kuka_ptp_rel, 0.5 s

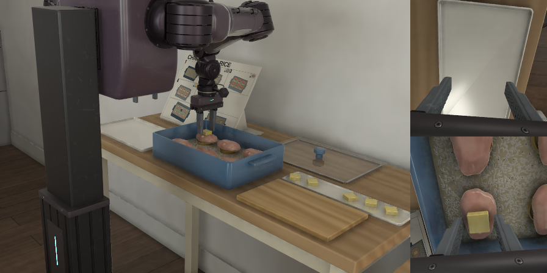R joints 89 -10 -112 70 -69 6 82, 446 103 79, 0 0 -100, -100 1 0, 44. L joints 117 78 -127 120 -78 -1 -140, 374 351 152, 0 0 -100, -100 1 0, 76. Torso joints 852. Base. Camera -621 -1003 560, 66 68 -31, 73 -69 2

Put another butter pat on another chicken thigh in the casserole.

R: PTP_REL {A1 6.15, A2 9.83, A3 2.01, A4 12.44, A5 -1.57, A6 1.17, A7 -2.59}
L: PTP_REL {A1 -0.07, A2 -0.19, A3 -0.01, A4 0.05, A5 0.08, A6 -0.03, A7 0.21}
